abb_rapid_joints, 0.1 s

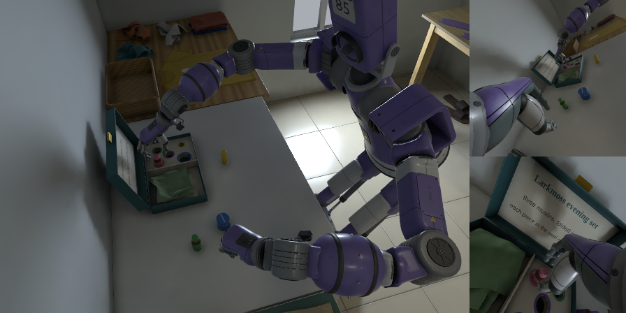R joints 114 36 -94 64 66 -49 39, 714 -226 76, 1 0 -100, 100 0 1, 41, tips 14 19 124, 23 75 126, 6 75 125, -10 40 66. L joints 87 68 -45 90 111 -63 -43, 555 289 188, 15 -21 -97, -55 79 -26, 13, tips 15 -27 124, 15 -67 126, 6 -44 74, -10 -40 66. Torso joints 369. Base. Camera 640 713 971, -15 -68 -72, -96 27 -5
T_ROB_R: MoveAbsJ [114.3,35.8,-94.0,64.1,65.8,-49.3,39.0], vmax, fine, tool0;
T_ROB_R: g_MoveTo 41.1;
T_ROB_R: Set_thumb [14.4,18.8,124.4];
T_ROB_R: Set_index [23.1,74.6,125.8];
T_ROB_R: Set_middle [6.0,75.3,125.5];
T_ROB_R: Set_ring [-10.1,40.4,65.8];
T_ROB_L: MoveAbsJ [86.5,67.8,-44.6,90.5,111.4,-62.5,-43.5], vmax, fine, tool0;
T_ROB_L: g_MoveTo 13.4;
T_ROB_L: Set_thumb [14.9,-26.7,124.5];
T_ROB_L: Set_index [15.4,-66.7,125.7];
T_ROB_L: Set_middle [6.4,-43.6,74.3];
T_ROB_L: Set_ring [-9.8,-40.4,66.1];
Set_torso [368.8];
Set_base [0.0,0.0,0.0];

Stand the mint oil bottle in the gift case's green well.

T_ROB_R: MoveAbsJ [116.8,36.2,-95.2,65.0,67.7,-50.5,38.7], vmax, fine, tool0;
T_ROB_R: g_MoveTo 41.2;
T_ROB_R: Set_thumb [14.5,18.3,124.4];
T_ROB_R: Set_middle [5.9,75.4,125.4];
T_ROB_R: Set_ring [-10.1,40.4,65.3];
T_ROB_L: MoveAbsJ [86.6,67.8,-44.6,90.5,111.4,-62.6,-43.5], vmax, fine, tool0;
T_ROB_L: g_MoveTo 13.6;
T_ROB_L: Set_thumb [15.1,-26.5,123.8];
T_ROB_L: Set_index [14.9,-67.4,125.7];
T_ROB_L: Set_middle [6.3,-43.5,73.5];
T_ROB_L: Set_ring [-9.8,-39.6,65.7];
Set_base [-0.1,0.0,0.0];
